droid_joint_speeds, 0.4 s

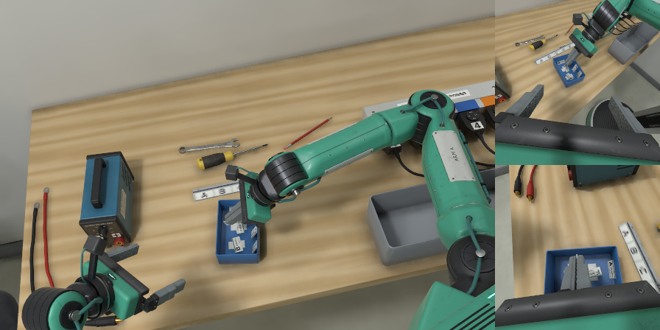R joints 73 63 -71 123 -112 62 28, 585 -223 101, 53 35 -78, 55 -83 0, 1. L joints 77 23 -45 89 -73 89 -31, 592 4 290, -16 -75 -64, -99 17 5, 110. Torso joints 562. Camera 212 198 1128, 33 -46 -83, -87 -48 -9

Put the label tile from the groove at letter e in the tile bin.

[-0.06, 0.00, -0.02, -0.01, -0.06, -0.05, 0.01, 1.00, 0.00, 0.00, 0.00, 0.00, 0.00, 0.00, 0.00, 0.00, 0.000]
